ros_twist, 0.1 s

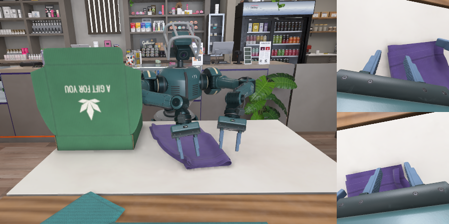R 671 -167 57, 50 3 -87, -11 -99 -9, 52. L 668 3 63, 44 -31 -84, -45 -89 9, 54. Base. Camera 1387 -432 472, -92 24 -30, 25 97 -2

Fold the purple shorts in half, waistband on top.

right_twist: {linear: {x: -0.001, y: -0.007, z: -0.007}, angular: {x: 0.00, y: 0.00, z: 0.00}}
right_gripper: {position: 0.052}
left_twist: {linear: {x: 0.042, y: -0.003, z: -0.022}, angular: {x: -0.03, y: -0.09, z: -0.03}}
left_gripper: {position: 0.054}
cmd_vel: {linear: {x: 0.000, y: 0.000}, angular: {z: 0.00}}
